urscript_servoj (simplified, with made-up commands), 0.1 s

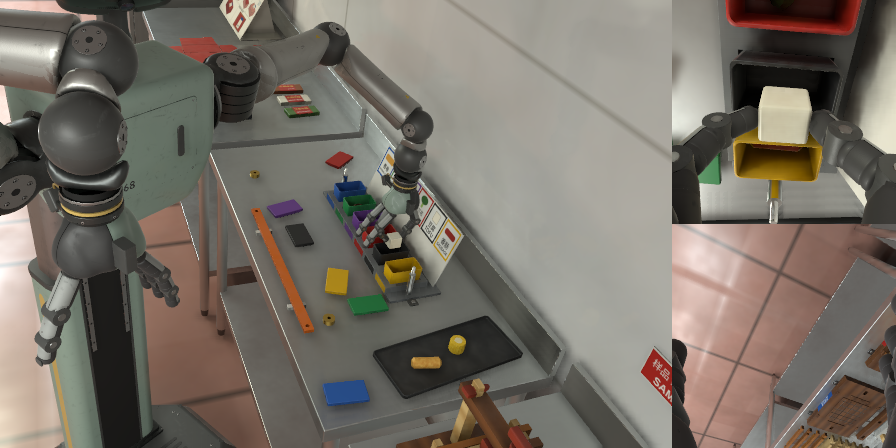R joints -14 147 35 101 -84 55 40, 456 -310 549, 0 0 -100, 0 100 0, 126, tips 0 -75 145, 23 74 147, 0 74 147, -23 74 147. L joints 77 100 -102 100 -65 -2 -31, 294 614 102, 0 0 -100, 50 87 0, 30, tips 0 25 145, 23 -92 137, 0 -23 146, -23 -91 138. Torso joints 817. Base. Camera 961 -611 1101, -46 67 -58, 77 63 11
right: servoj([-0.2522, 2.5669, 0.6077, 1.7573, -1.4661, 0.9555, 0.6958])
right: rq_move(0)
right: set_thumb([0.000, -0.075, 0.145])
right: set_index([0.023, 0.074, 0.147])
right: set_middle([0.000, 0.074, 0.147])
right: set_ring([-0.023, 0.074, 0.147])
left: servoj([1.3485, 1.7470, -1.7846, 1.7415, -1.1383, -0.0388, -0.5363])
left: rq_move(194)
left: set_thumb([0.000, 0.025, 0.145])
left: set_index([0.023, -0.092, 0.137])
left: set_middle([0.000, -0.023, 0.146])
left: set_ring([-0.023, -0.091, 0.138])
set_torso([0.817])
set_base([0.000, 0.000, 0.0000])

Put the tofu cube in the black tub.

left: servoj([1.3339, 1.7368, -1.7996, 1.7266, -1.1095, -0.0355, -0.5587])
left: rq_move(224)
left: set_thumb([0.000, 0.022, 0.144])
left: set_index([0.023, -0.091, 0.137])
left: set_middle([0.000, -0.018, 0.146])
set_base([0.000, 0.000, -0.0002])
